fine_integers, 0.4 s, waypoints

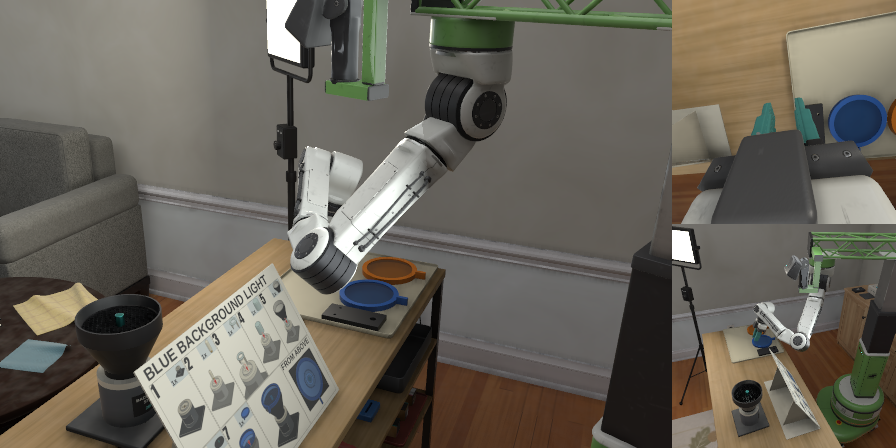R 722 12 998, 36 15 -92, 38 -92 0, 31. Base. Camera -285 984 1608, 64 -68 -36, -72 -69 1
72159,1171,99795,-29432,-5831,-6049,3071,0,0,0

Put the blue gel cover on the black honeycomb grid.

67418,-11472,94344,-29615,-5441,-5869,3071,4,12,0
